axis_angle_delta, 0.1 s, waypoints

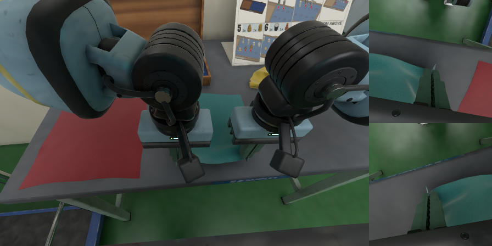R 374 -152 48, 0 0 -100, 4 100 0, 2. L 375 -1 48, -2 0 -100, 5 100 0, 2. Base. Head -4 53. Camera 230 -5 355, 60 -4 -80, -7 -100 0

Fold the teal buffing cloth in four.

right position: 1.8 -0.1 2.7; rotation: 0.43 -0.90 0.02 0.5; gripper: 0.3
left position: 1.9 -0.1 2.7; rotation: -0.21 -0.93 -0.31 0.7; gripper: 0.2
base: 0.0 0.0 0.0
